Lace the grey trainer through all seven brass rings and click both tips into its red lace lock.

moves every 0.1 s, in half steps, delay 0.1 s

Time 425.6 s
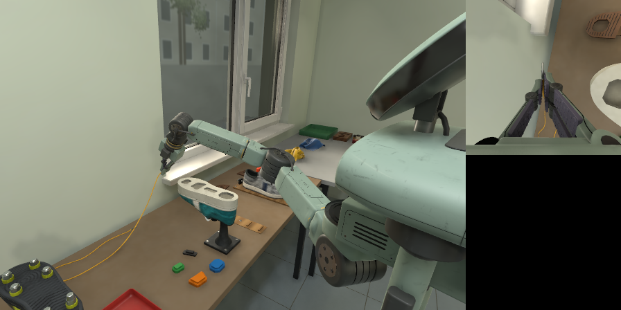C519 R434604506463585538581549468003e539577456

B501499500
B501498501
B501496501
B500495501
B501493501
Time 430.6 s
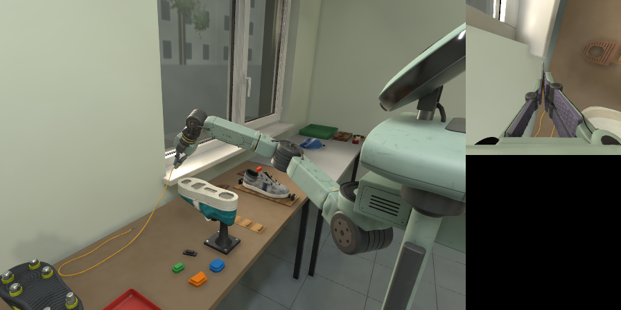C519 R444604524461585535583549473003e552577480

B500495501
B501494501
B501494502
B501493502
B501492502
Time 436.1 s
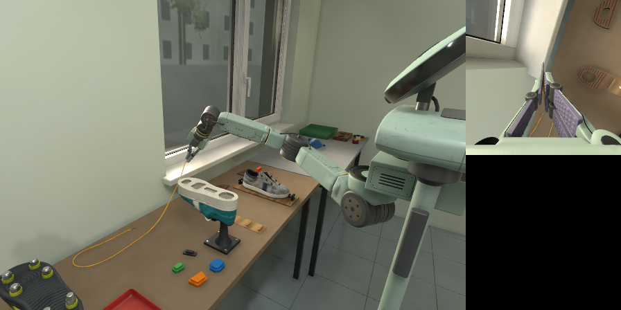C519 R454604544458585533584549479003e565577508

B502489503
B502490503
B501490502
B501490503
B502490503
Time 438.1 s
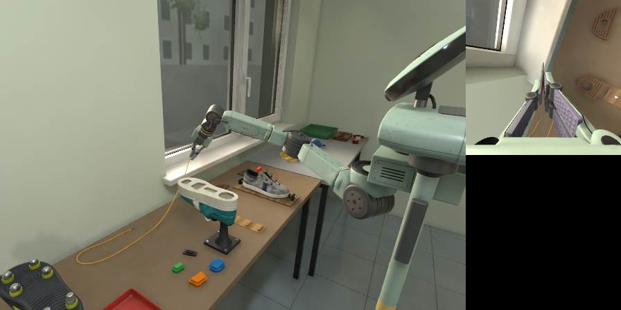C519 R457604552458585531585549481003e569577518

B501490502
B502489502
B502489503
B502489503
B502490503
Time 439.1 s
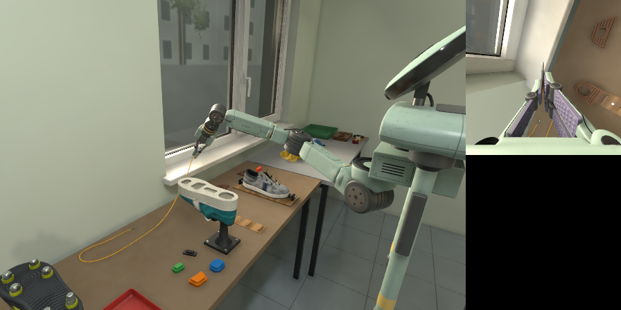C519 R460604557457585531585549482003e572577526

B501494502
B501495501
B501496501
hold
hold
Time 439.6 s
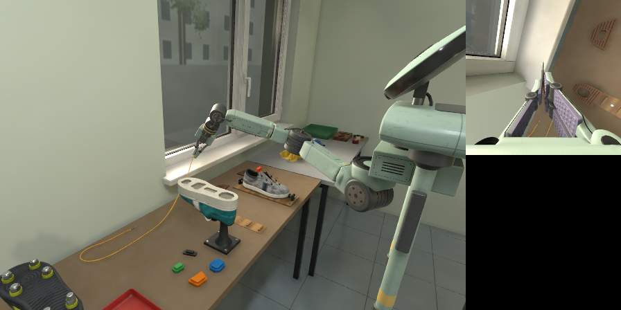C519 R460604559457585530585549483003e573577527

B500499500
B500497501
B500496501
B501494501
B501493502
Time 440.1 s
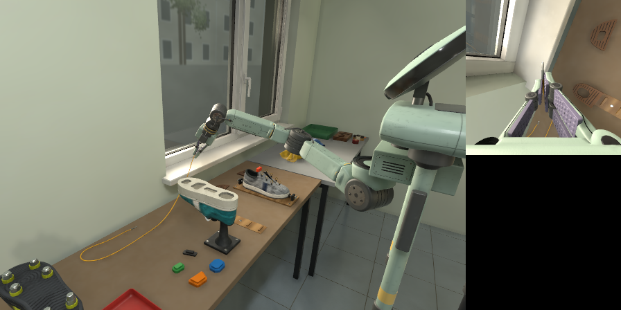C519 R461604559457585530585549483003e573577529

B501492502
B501491502
B502490502
B502490503
B502490503
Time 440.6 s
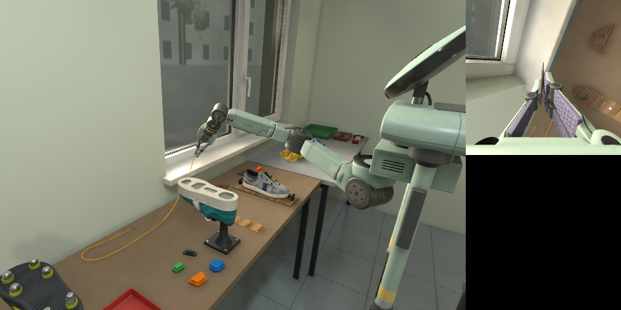C519 R462604562457585530585549484003e574577532

B502489503
B502489503
B501489503
B501490502
B501491502
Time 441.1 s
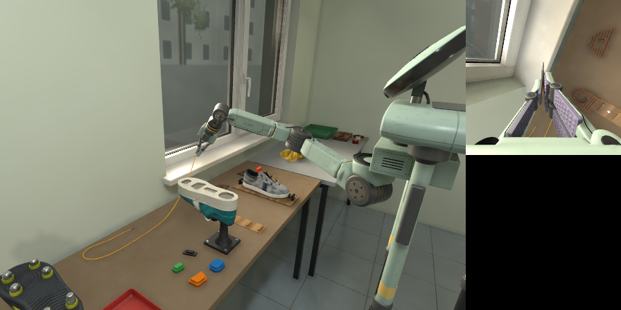C519 R463604565456585530586549484003e576577536

B502492502
B501493502
B501494502
B501494501
hold
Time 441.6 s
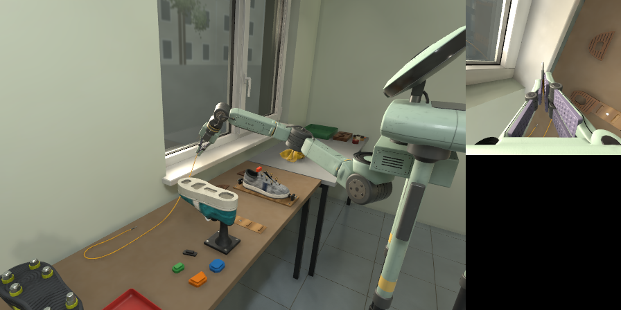C519 R463604567456585529586549485003e577577539

B500498501
B500499501
B500496501
B501492501
B502488503
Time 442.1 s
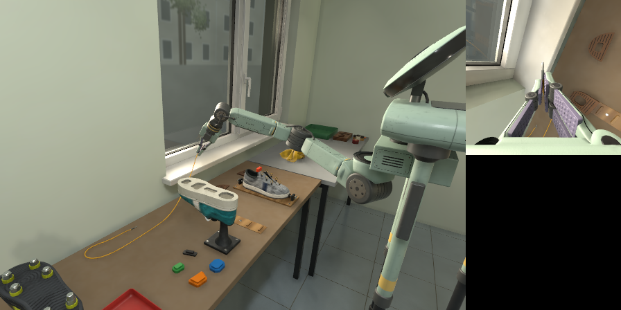C519 R464604568456585529586549485002e577577540

B503486504
B502486504
B502488503
B501492502
hold
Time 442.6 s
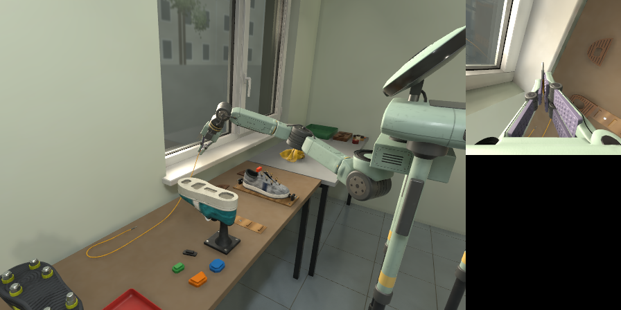C519 R465604572456585529586549486002e579577545

hold
hold
hold
hold
hold
R514496496500502500500
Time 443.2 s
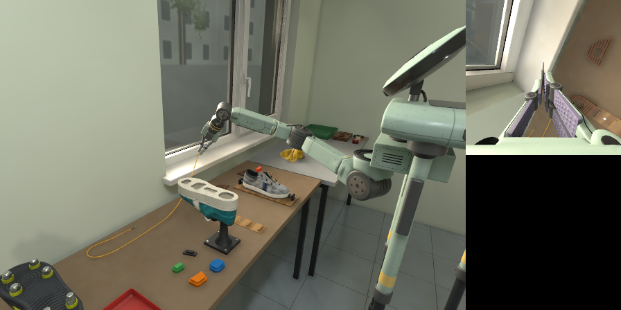C519 R465604571456585529586549486003e579577545

R532496490497504499500
R559496481497506499500
R585498475495508499500
R617500465493512497500
R637500460492514498500
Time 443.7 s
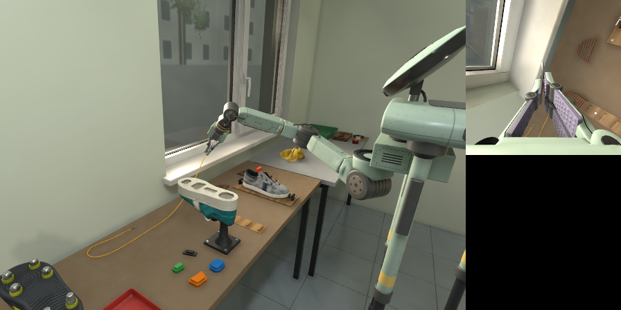C519 R479603567457585529585549481003e595576553

R649502457493516497500
R653504459492516495500
R652508465494516494500
R655510470496516493500
R654512477499516494500e621512499
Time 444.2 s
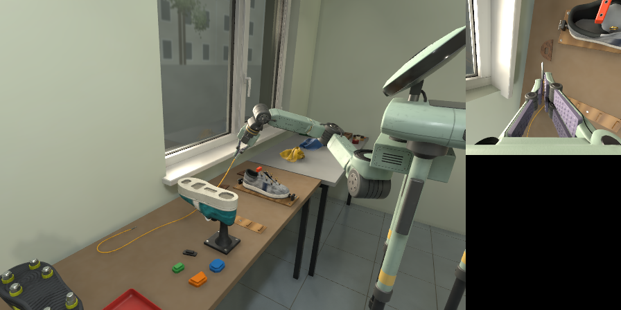C519 R517604556462587531582547467003e627576558

R658514480499516494500
R657516485500516493500
R654520489500516493500
R639530494502516492500
R612546500501514490500
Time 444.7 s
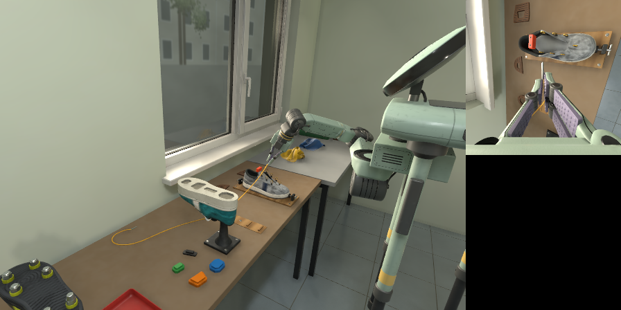C519 R557608551470588537578545457003e660582551

R556570511500512488500
R501586521497510488500
R471588525497508488500
R468576521499506491500
R476556514501504495500
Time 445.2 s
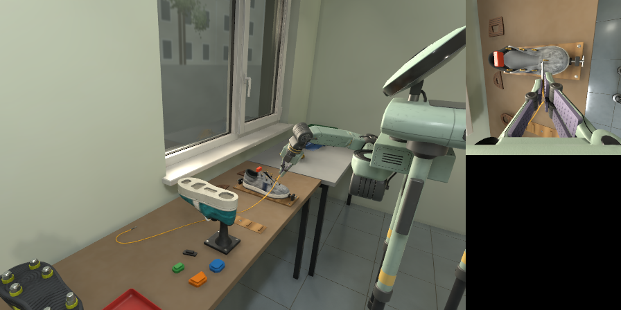C519 R564627555483591538578536449003e660587552

R483538510500502496500
R488522507
R493514504
R495508503
R497504502
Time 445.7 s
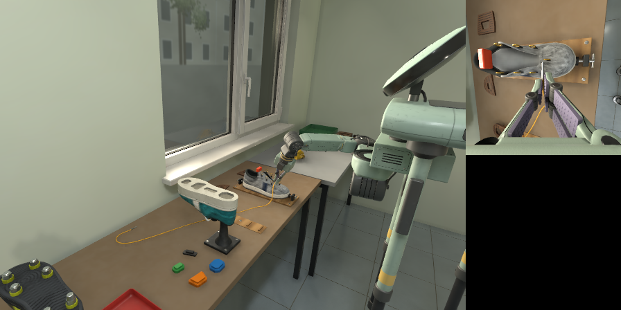C519 R560635557486591538578534448003e657589554

R498502501
hold
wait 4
R500504500
hold
hold
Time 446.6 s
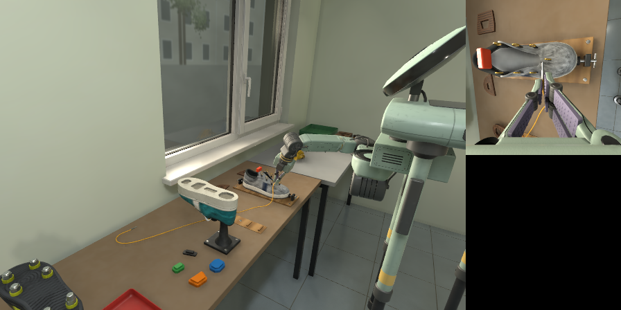C519 R560636557485591538578534448003e657589554

hold
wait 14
R499506498493500500500
R499512498482498501500
R500520500473494505500
R503526501466492506500
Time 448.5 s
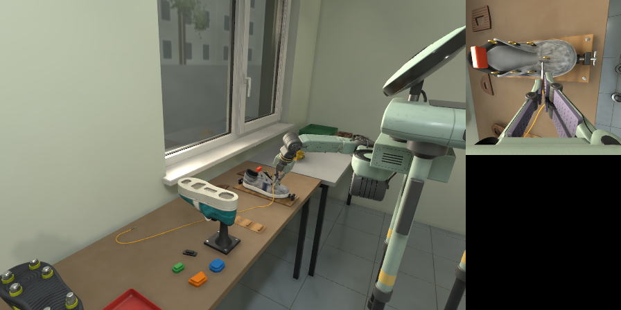C519 R560637557485594531579531446003e658593554

R507520508471494506500
R509510515483496503500
R512504521
R515502521500502500500
R513500518500508500500e507508496
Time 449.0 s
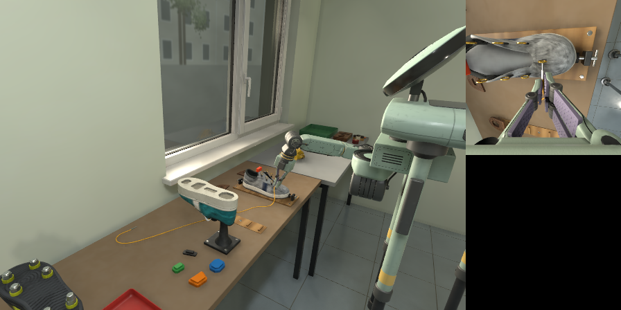C519 R562641560480597514580524445003e663599551

R508500514500518500500
R501500509500532500500
R498500504502546499500
R499500505502552499500
R501498509500552500500
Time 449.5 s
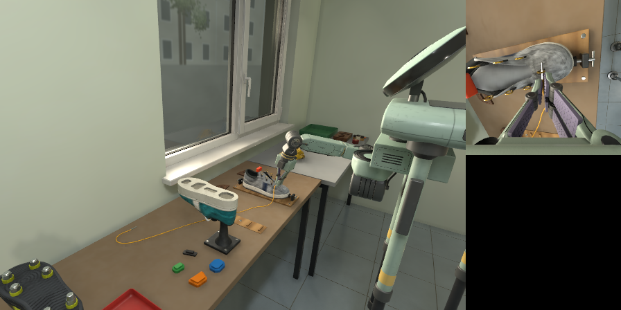C519 R563641563485597519563524426003e661598552

R503498510500540500500
R505500509500528500510
R500500504500512500500
hold
hold
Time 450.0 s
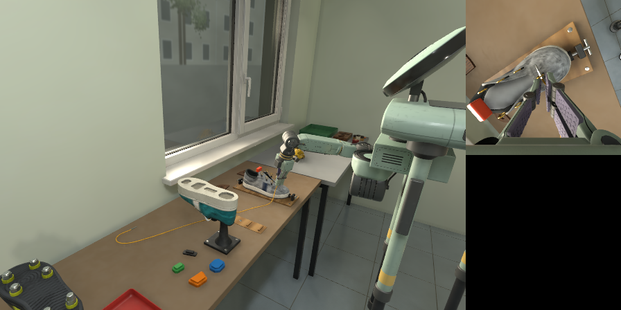C519 R564641565490597522541524412013e659596553

R502498499
R502490496
R502480496500496500500
R503476498495480503500
R504480502490462506500
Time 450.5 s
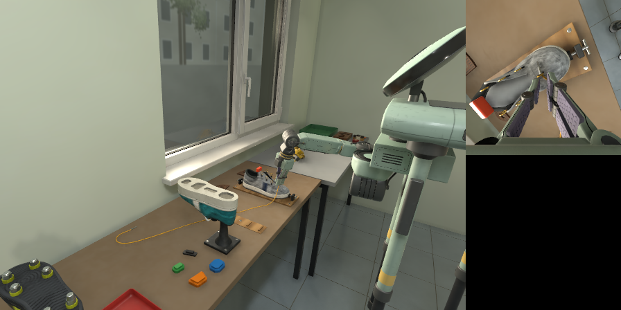C519 R564638564489597521544524413013e660595553

R505486504487452510500
R503490505487450510500
R502494503489454509500
R502494503492462507500
R502496503494472506500
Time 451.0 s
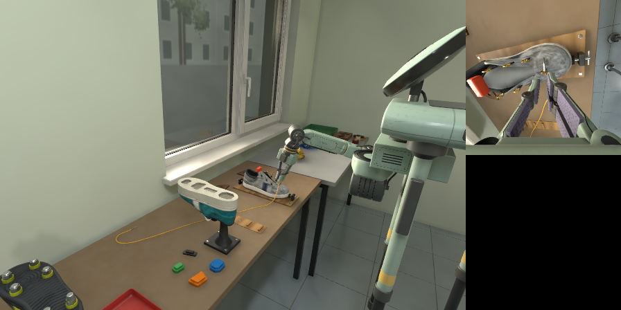C519 R565635565477597504573521435013e665601550

R501498502495482503500
R500500500497488502500
R500500500498492501500
R501498502
R500498500500498500500
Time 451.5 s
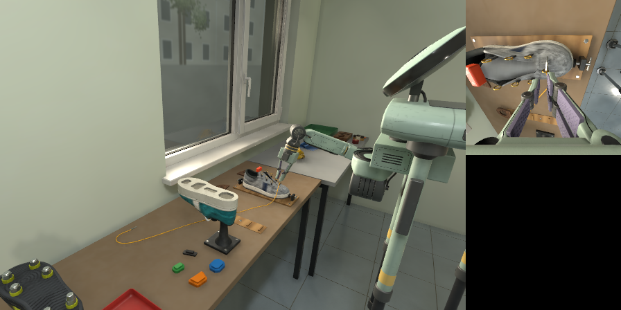C519 R565635565474597498581520445013e666603550

R500500500
hold
hold
R507504508497498502503
R513508518494496506503
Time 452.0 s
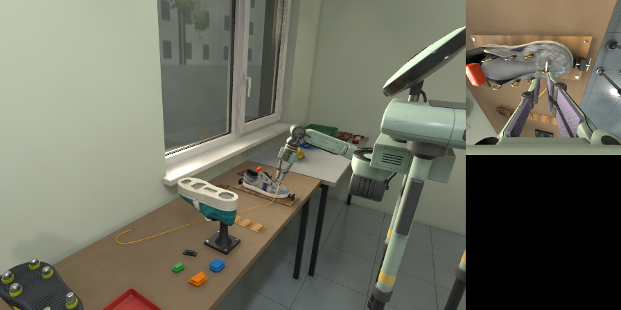C519 R566635566474596497581520445014e666603550

R527518533488492512497
R532526541486488515500
R523536535488490514500
R508540521493494509500
R497534507
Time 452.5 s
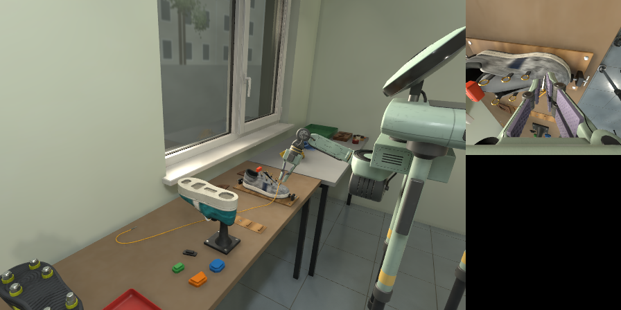C519 R571642574464592486583524449011e670613546

R496522500500500500500
hold
R499502498
R500500500
R500500500500500500489
hold
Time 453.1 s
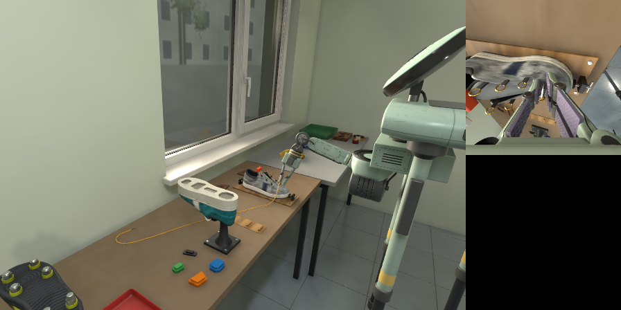C519 R570645574464592486583524449011e670615545

R500500500
hold
hold
hold
hold
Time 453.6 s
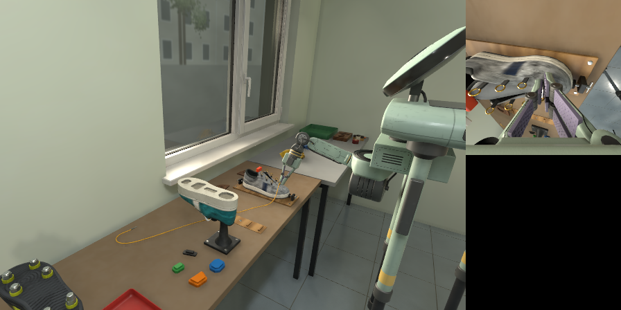C519 R570645574464592485583524449003e670615545

hold
hold
hold
R506494506
R514488515
R525494534502500496500e500494500
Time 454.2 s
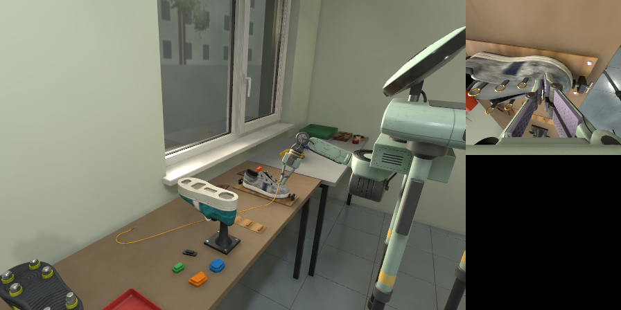C519 R571644574464592486583524449003e671614545

R533506550505502490500
R540524567509504480500
R545538575516506472500
R547544579520506467500
R544548576521508464500
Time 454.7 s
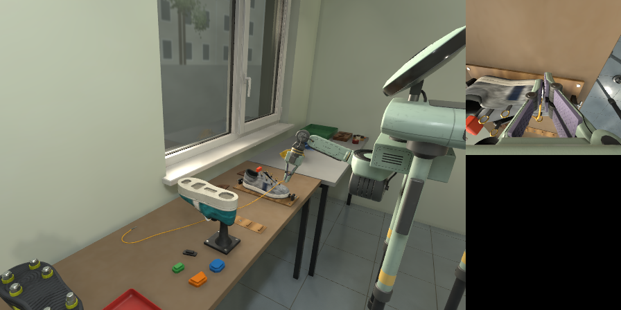C519 R581649589478597494584515448003e669608548

R533550559521508462500
R522550540521508462500
R514538527517506474500
R511524519508502490512
R510512513503500498500
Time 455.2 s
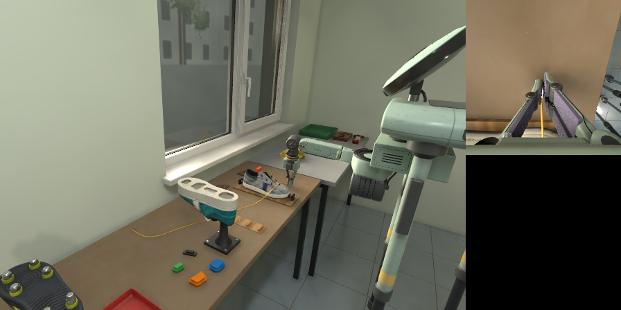C519 R588660602506599509583500444003e663604551

hold
hold
R499500498
R494498490497500502500
R487494482493500504500
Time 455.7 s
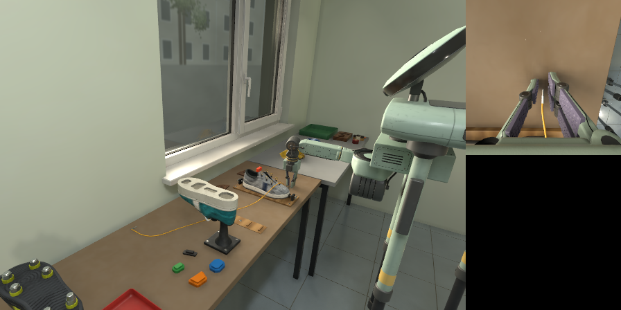C519 R589661602506599510583500445018e663604551

R482488474491500505500
R479486468490500506500
R481488472490500506500
R486490480493500504500
R492494486495500503500
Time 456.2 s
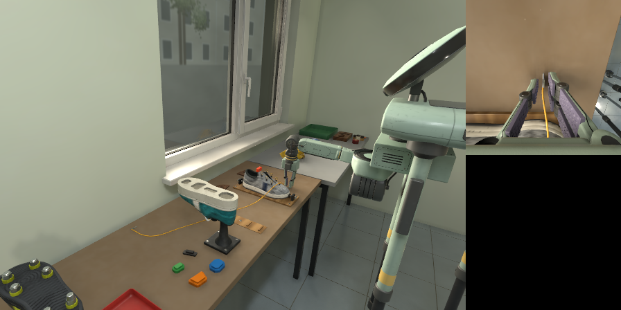C519 R584658596501600502583500445018e662605551

R495496491
R497498495
hold
R499500498
R499500498498500501500
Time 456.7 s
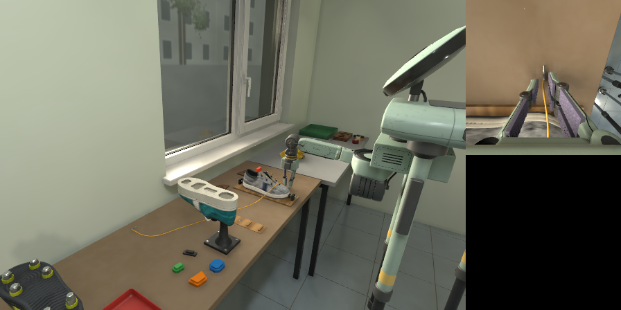C519 R583657594501600500583500445018e662605551

hold
hold
R497506495
R496514489503498501500
R496520489
